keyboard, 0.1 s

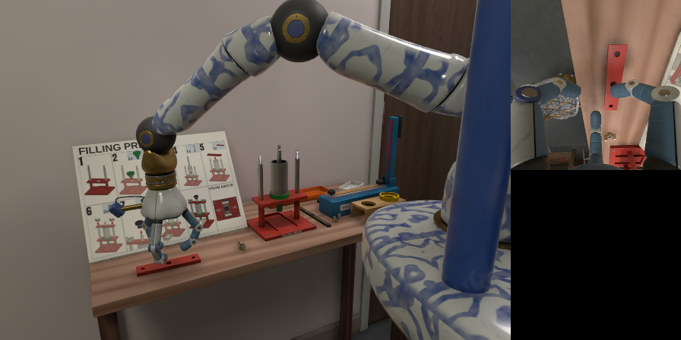R -191 365 670, 1 100 0, 13 0 99, 47, tips 0 -32 132, 27 16 132, -27 16 133. Base. Camera 1137, -1 27 96, 100 3 0

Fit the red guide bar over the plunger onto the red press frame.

-
